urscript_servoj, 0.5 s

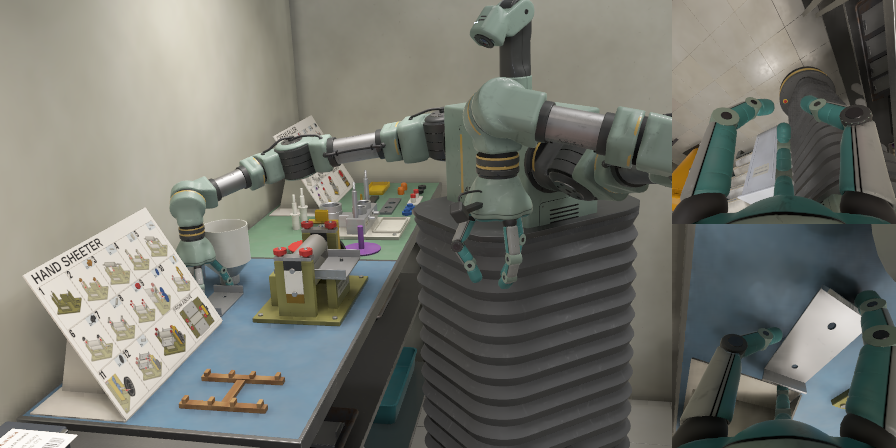R joints 80 46 -92 53 -118 93 19, 585 -460 16, -1 0 -100, -76 65 0, 109, tips 0 -11 146, 78 42 144, -77 42 144. L joints 132 74 -109 125 -112 125 -34, 337 363 269, 1 -1 -100, 75 -66 1, 33, tips 0 30 147, 18 -11 147, -18 -11 147. Torso joints 387. Base. Camera 974 1229 669, -39 -88 -28, -90 42 -7
servoj([1.3904, 0.8101, -1.6077, 0.9202, -2.0570, 1.6308, 0.3263]) # right
rq_move(60) # right
set_thumb([0.000, -0.011, 0.146]) # right
set_index([0.078, 0.042, 0.144]) # right
set_middle([-0.077, 0.042, 0.144]) # right
servoj([2.3090, 1.2870, -1.9009, 2.1874, -1.9568, 2.1871, -0.5858]) # left
rq_move(197) # left
set_thumb([0.000, 0.030, 0.147]) # left
set_index([0.018, -0.011, 0.147]) # left
set_middle([-0.018, -0.011, 0.147]) # left
set_torso([0.387])
set_base([0.000, 0.000, 0.0000])

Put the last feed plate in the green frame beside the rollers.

servoj([1.4237, 0.8271, -1.6171, 0.9571, -2.0659, 1.6617, 0.3326]) # right
rq_move(88) # right
set_index([0.057, 0.035, 0.151]) # right
set_middle([-0.060, 0.037, 0.150]) # right
set_index([0.019, -0.011, 0.147]) # left
set_middle([-0.019, -0.010, 0.147]) # left
set_base([0.000, 0.000, 0.0003])
